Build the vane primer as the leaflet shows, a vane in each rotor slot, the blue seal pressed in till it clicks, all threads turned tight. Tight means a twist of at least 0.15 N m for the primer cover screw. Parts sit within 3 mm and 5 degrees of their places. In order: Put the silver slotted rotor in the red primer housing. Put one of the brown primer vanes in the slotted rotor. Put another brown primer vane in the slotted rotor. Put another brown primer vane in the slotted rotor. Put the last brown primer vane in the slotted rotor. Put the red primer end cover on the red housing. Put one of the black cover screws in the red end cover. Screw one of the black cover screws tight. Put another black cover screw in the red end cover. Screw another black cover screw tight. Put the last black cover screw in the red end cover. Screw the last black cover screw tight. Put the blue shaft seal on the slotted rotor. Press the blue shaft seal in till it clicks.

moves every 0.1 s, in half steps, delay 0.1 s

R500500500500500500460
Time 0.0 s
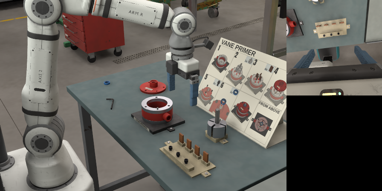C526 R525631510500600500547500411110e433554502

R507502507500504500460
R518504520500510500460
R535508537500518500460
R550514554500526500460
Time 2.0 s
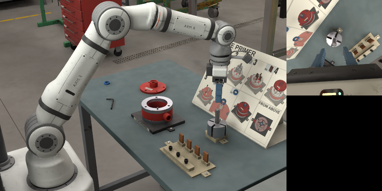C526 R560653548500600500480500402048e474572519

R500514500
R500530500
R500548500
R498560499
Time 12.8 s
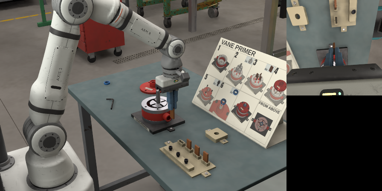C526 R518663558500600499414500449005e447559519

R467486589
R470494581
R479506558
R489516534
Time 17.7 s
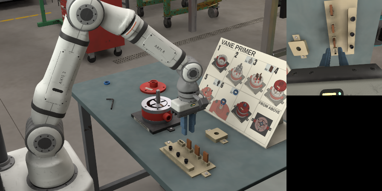C526 R532676526500600500414500449020e459562510

hold
hold
hold
R499508502
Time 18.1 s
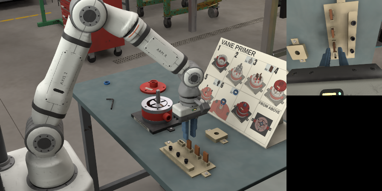C526 R533678525500600500414500449020e460562510

R499516502
R499520502
R500516500
R500510500
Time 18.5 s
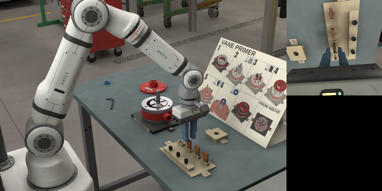C526 R533681526500600499414500449020e462563511

hold
hold
R498498499500500500480
hold
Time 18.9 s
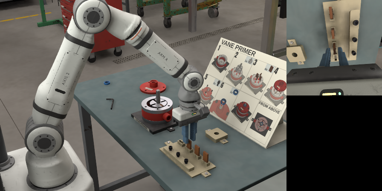C526 R533682526500600499414500449020e462564511

hold
hold
hold
hold
hold
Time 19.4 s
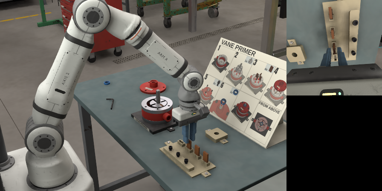C526 R532682526500600499414500449007e462563511

hold
hold
hold
R500484500
R499466504
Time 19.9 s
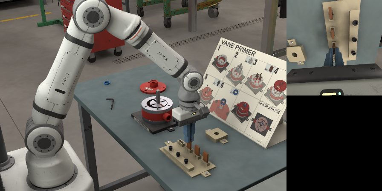C526 R532682526500600499414500449005e461563510

R492448519
R483440539
R474438562
R465440578
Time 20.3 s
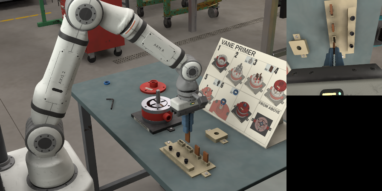C526 R530670531500600499414500449005e453560511

R462446586
R461448587
R463452589
R462454590
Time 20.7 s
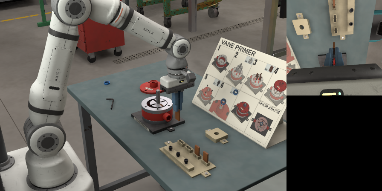C526 R522659550500600499414500449005e446558515

R460456592
R460460592
R459464593
R458470595
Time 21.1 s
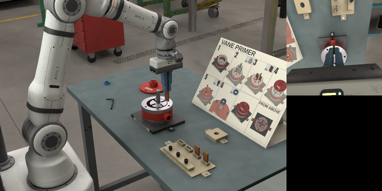C526 R514650569500600499414500449005e442558520

R458486595
R463508589
R477548557
R492576521
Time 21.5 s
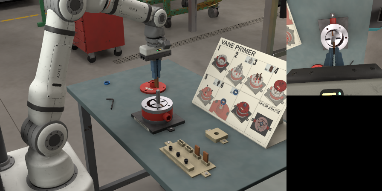C526 R505649589500600499414500449005e443560527

R499574502
R500550497
R500524500
hold
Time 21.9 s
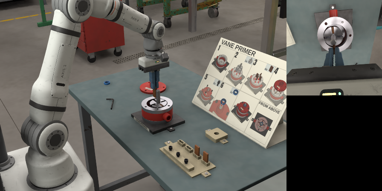C526 R505662589500600500414499449005e446561530

R500500500
hold
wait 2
R500504500
R500510500500498500500
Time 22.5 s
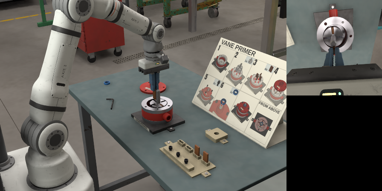C526 R505663590500600500414500449005e446562530

R500514500
R500512500
R500506500
hold
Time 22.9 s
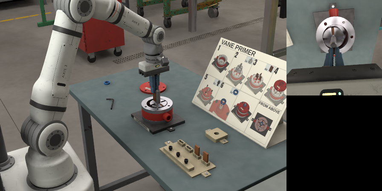C526 R505665590500600500414500449005e447562531

hold
R500510500
R500520500
R500530500
R500532500
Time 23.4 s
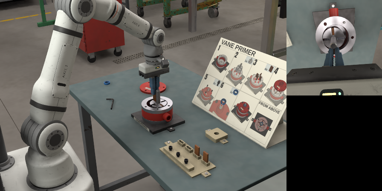C526 R505668590500600500414500449005e448563532

R500528500
R500522500
hold
hold
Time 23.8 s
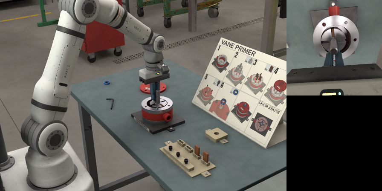C526 R505674590500600500414500449005e450564534

hold
R500500500500500500510
R500500500500500500509
hold
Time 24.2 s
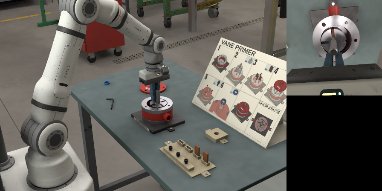C526 R505674590500600500414500449014e450564534

hold
hold
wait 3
R498482499500500500506
R500458497
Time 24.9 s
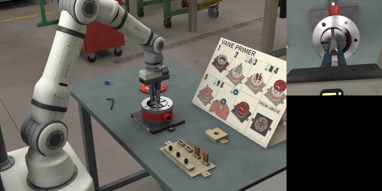C526 R505673590500600500414500449014e450564533

R501428496
R506414487
R521434456
R536468420
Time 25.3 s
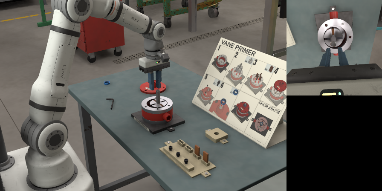C526 R507658586500600500414500449020e445560527

R544496402
R545506400
R544514402
R544518402500502500500
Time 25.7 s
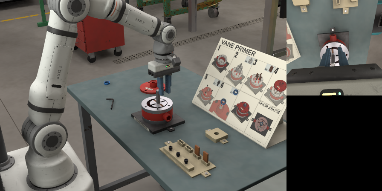C526 R516658565500600500414500449020e446558519

R546520403
R546522403
R546526403
R544530402
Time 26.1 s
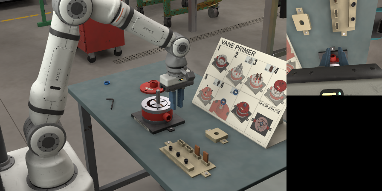C526 R526663544500600501414500449020e450559514

R543532403
R544536406
R542542412
R535546422
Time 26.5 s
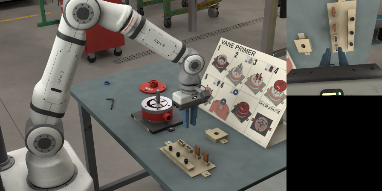C526 R535671524500600501414500449020e458561509

R525542447
R514534473
R504520491
hold
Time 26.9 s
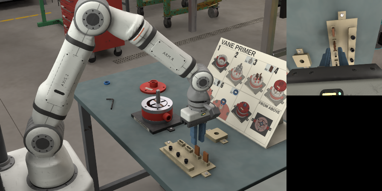C526 R539678516500600500414500449020e464564507

hold
hold
R500508500
R498516499
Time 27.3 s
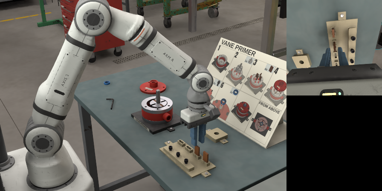C526 R539679516500600500414500449020e464564507

R498520499
R500516500
R500510500
hold
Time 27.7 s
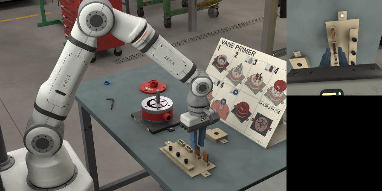C526 R538682516500600500414500449020e466565507

hold
R500498500500500500480
hold
hold
hold
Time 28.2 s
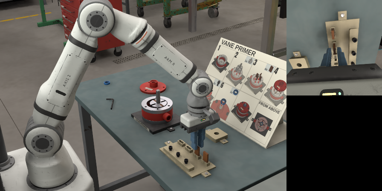C526 R538682516500600500414500449006e466565507

hold
hold
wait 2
R500482500
R499466502500498500500
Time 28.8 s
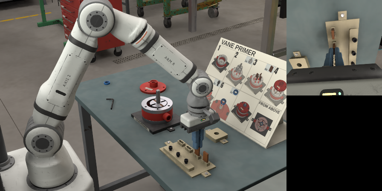C526 R538682516500600500414500449005e465565507

R499458516500488500500
R500460532500476500500
R500464549500466500500
R499468558500462500500
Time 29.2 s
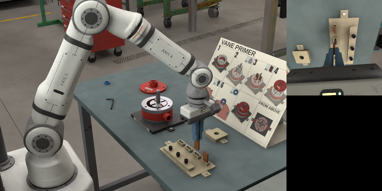C526 R539673520500600500420500439005e461563508

R497472564502462501500
R498476567502462501500
R495478567500462500500
R494480569500462500500
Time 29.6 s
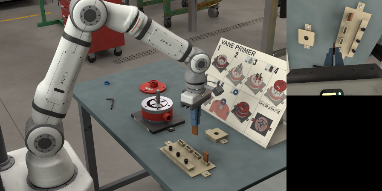C526 R538668534500600500441500420005e459563513

R489482568502462501500
R488482567502460501500
R483482566500462500500
R479484566500462500500
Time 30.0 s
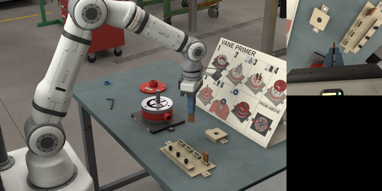C526 R536664549500600500466500406005e458563518

R477486564503462500500
R473488564502462501500
R468488563500462500500
R467488562500462500500
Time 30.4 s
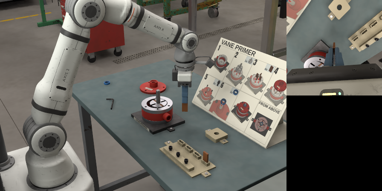C526 R530661562500600500493500400005e455563522

R463490560502462501500
R462492559502462501500
R458496556500462500500
R457498555500462500500
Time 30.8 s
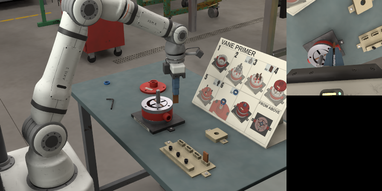C526 R522659575500600500522500402005e452562526

R457504551500462500500
R462508547502464501500
R473516532502474501500
R486520517500484500500
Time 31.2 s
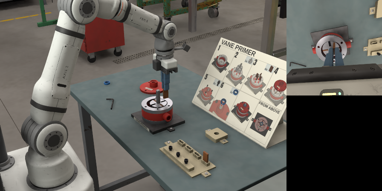C526 R514660586500600500547500412005e450563530

R495514507
R498504503500498500500
hold
hold
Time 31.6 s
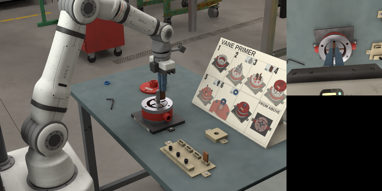C526 R513662587500600500551500414005e450563531

R503504500
R504510498
R504512498
R501510498
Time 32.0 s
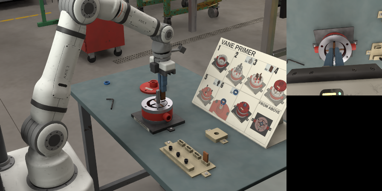C526 R513664587500600500551500414005e451563531

R500508500
R500508500
hold
hold
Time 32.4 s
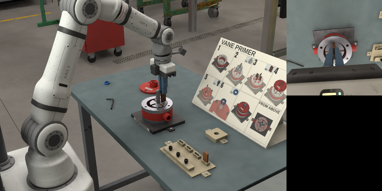C526 R513666587500600500551500414005e452564532

hold
R500510500
R498520499
R500528500
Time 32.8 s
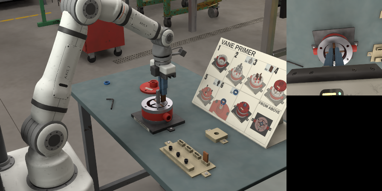C526 R513668587500600500551500414005e452564532

R500530500
R500528500
R500522500
R500512500
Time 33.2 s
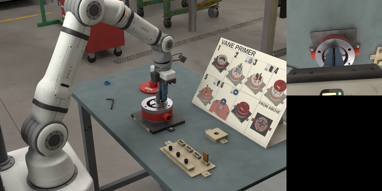C526 R513674587500600500551500414005e454566534

R500504500
hold
hold
R500500500500500500510
R500500500500500500509
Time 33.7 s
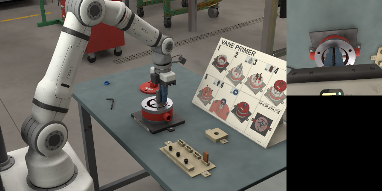C526 R513674587500600500551500414006e454566534

hold
hold
hold
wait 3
R505486496500496500506
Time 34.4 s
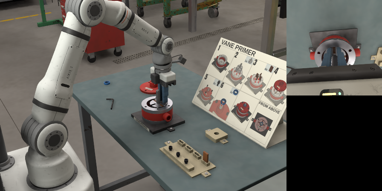C526 R513674587500600500551500414014e454566534

R511474491500490500500
R529470476500480500500
R548474463500470500500
R561480455500464500500
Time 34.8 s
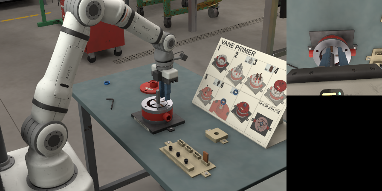C526 R518669584500600500560500420020e455565531

R561488450500464500500
R560492449500464500500
R558494445500462500500
R557496442500462500500
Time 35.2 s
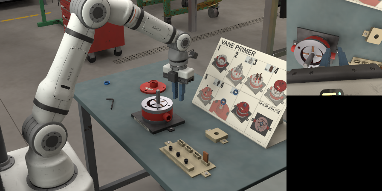C526 R531667573500600500579500439020e461566527

R553498437500464500500
R549498434500464500500
R542500432500464500500
R536502430498462499500
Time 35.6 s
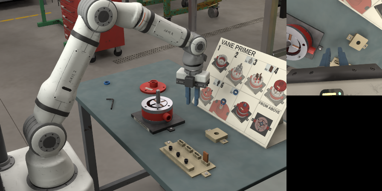C526 R542666560499600501593501463020e466568523

R530504426498462499500
R522504423500464500500
R514504420500464500500
R507506420500464500500
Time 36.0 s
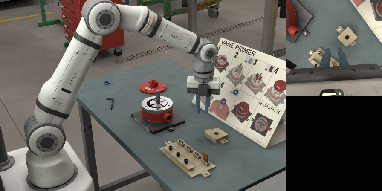C526 R547667544499600500599501489020e468567516

R502510421500462500500
R497512420498462499500
R494512421498464499500
R492512421500464500500
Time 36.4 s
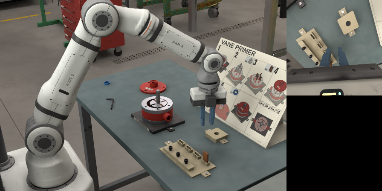C526 R548670527500600500599500517020e467566510

R488516423500464500500
R487524428500464500500
R487526435500466500500
R491528457500476500500
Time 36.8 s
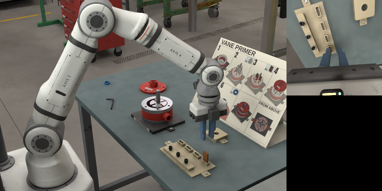C526 R545674511500600500591500542020e466565504

R496524478498486499500
R497514493498494499500
hold
R500500500
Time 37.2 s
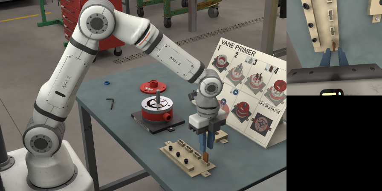C526 R544678506500600500586500550020e467566503

hold
hold
hold
R497508500500498500500
